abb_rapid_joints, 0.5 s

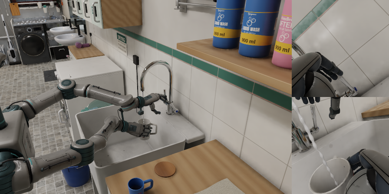R joints 79 -16 80 44 1 70 -40, 717 201 820, 64 55 -54, 65 -76 -1, 70, tips 15 5 123, 21 91 122, 4 89 123, -13 86 119, -28 86 105. L joints 103 29 69 73 8 51 -100, 811 135 969, 66 5 -75, -74 -6 -66, 60, tips 15 -10 122, 21 -85 123, 4 -85 123, -12 -86 120, -27 -87 105. Torso joints 691. Camera 310 -896 1593, 32 84 -44, 93 -37 -3
T_ROB_R: MoveAbsJ [78.8,-15.7,80.0,43.9,0.8,69.8,-40.1], vmax, fine, tool0;
T_ROB_R: g_MoveTo 69.9;
T_ROB_R: Set_thumb [14.7,5.0,122.6];
T_ROB_R: Set_index [21.0,91.1,122.2];
T_ROB_R: Set_middle [3.8,88.8,122.8];
T_ROB_R: Set_ring [-12.7,85.5,119.2];
T_ROB_R: Set_little [-28.1,86.2,105.2];
T_ROB_L: MoveAbsJ [103.4,29.3,68.7,72.9,8.0,51.1,-100.2], vmax, fine, tool0;
T_ROB_L: g_MoveTo 59.7;
T_ROB_L: Set_thumb [15.4,-10.4,122.0];
T_ROB_L: Set_index [21.0,-84.8,123.4];
T_ROB_L: Set_middle [4.0,-85.3,123.0];
T_ROB_L: Set_ring [-12.4,-86.1,119.7];
T_ROB_L: Set_little [-27.4,-86.5,105.1];
Set_torso [690.5];

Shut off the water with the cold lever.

T_ROB_R: MoveAbsJ [78.9,-15.6,80.0,44.2,0.7,70.1,-40.1], vmax, fine, tool0;
T_ROB_R: g_MoveTo 55.0;
T_ROB_R: Set_thumb [16.5,37.0,116.6];
T_ROB_R: Set_index [20.5,73.4,123.1];
T_ROB_R: Set_middle [4.0,79.6,122.0];
T_ROB_R: Set_ring [-12.5,81.3,119.2];
T_ROB_L: MoveAbsJ [103.2,26.7,67.6,68.1,21.8,48.5,-108.7], vmax, fine, tool0;
T_ROB_L: g_MoveTo 59.9;
T_ROB_L: Set_thumb [15.4,-10.3,122.0];
T_ROB_L: Set_index [21.0,-85.0,123.8];
T_ROB_L: Set_middle [3.8,-84.8,122.8];
T_ROB_L: Set_ring [-12.4,-86.2,119.7];
T_ROB_L: Set_little [-27.3,-86.5,105.1];
